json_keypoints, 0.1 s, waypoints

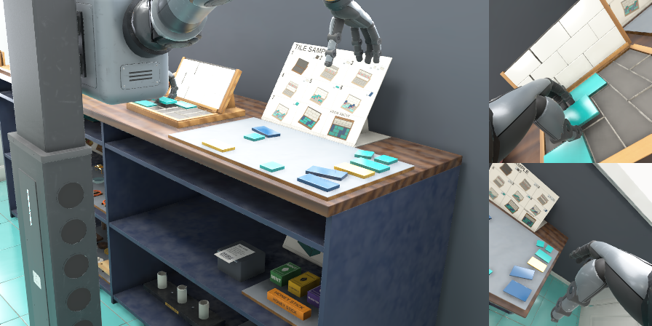R 431 -387 333, 0 -1 -100, 100 0 0, 96, tips 17 -13 122, 29 106 123, 6 107 125, -18 107 121. L 535 552 56, 0 0 -100, -100 -2 0, 44, tips 16 -16 123, 26 -77 125, 6 -76 125, -13 -42 56. Base. Camera -575 -1238 528, 61 72 -33, 77 -64 3
{"right": {"points": [431.1, -385.6, 453.2, 373.1, -386.8, 333.2, 489.1, -386.8, 333.2], "thumb": [16.9, -12.7, 121.9], "index": [29.1, 106.0, 123.5], "middle": [5.6, 107.0, 124.6], "ring": [-18.0, 106.8, 121.1]}, "left": {"points": [535.5, 551.7, 176.4, 503.6, 551.0, 56.4, 567.1, 552.6, 56.4], "thumb": [16.0, -16.4, 123.5], "index": [26.2, -76.6, 124.6], "middle": [5.6, -76.4, 124.8], "ring": [-13.5, -42.1, 56.4]}, "base": [0.0, 0.0, 0.000]}

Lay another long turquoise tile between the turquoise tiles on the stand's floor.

{"right": {"points": [430.5, -387.1, 453.6, 372.4, -387.0, 333.6, 488.4, -387.1, 333.5], "thumb": [16.8, -12.7, 121.9]}, "left": {"points": [535.4, 551.6, 173.9, 502.4, 550.9, 53.9, 568.3, 552.5, 53.9], "thumb": [16.0, -15.4, 123.5], "index": [26.3, -77.7, 124.5], "middle": [5.6, -77.4, 124.7], "ring": [-13.4, -42.1, 56.3]}, "base": [0.0, 0.0, 0.001]}
